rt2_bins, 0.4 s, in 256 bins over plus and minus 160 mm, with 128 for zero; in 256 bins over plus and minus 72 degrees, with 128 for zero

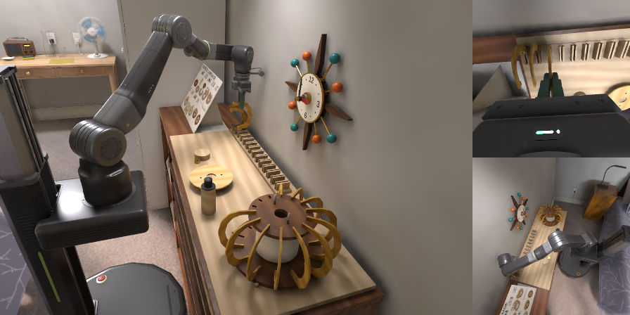R 633 373 192, 0 0 -100, 1 -100 0, 5. Base. Camera 196 -855 655, 28 82 -49, 95 -31 4

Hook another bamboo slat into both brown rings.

0 108 72 134 128 128 156 255 128 128 128
